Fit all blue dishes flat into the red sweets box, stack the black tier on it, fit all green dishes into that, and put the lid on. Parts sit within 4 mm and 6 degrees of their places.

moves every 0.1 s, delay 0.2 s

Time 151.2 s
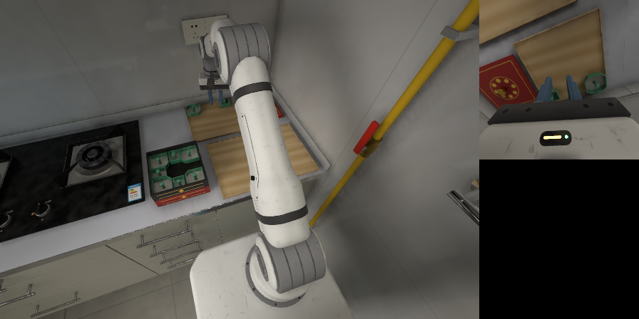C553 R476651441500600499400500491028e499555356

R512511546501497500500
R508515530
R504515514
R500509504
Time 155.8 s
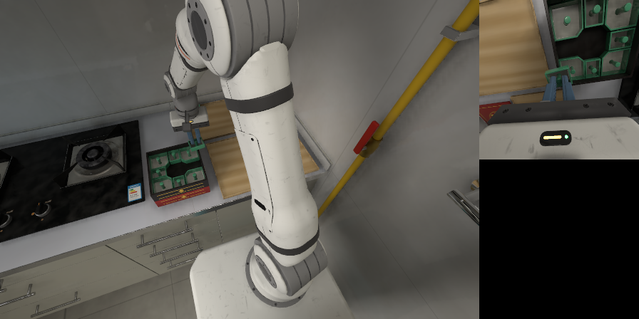C553 R460645376501600501403501476012e499526315

R498504491
R499503497
R500502499
R500501500
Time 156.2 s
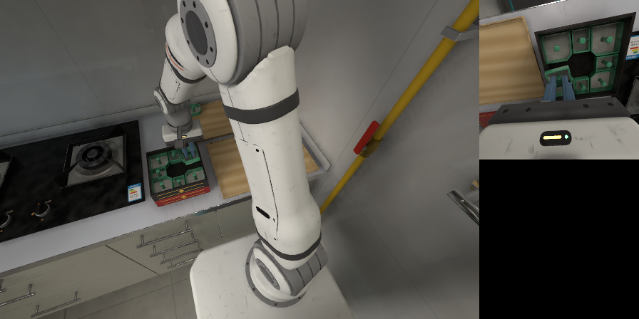C553 R457647365501600500403501475012e499524310

hold
hold
R501501501500505501500
R501502501500510501500
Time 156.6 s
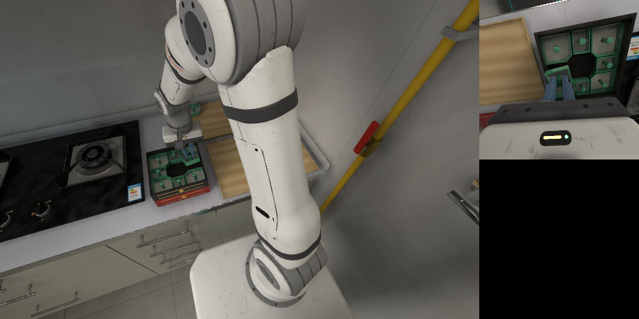C553 R457647365501600500403501475012e499524310

R501502501500508500500
R500503501
R500506500
R500509500
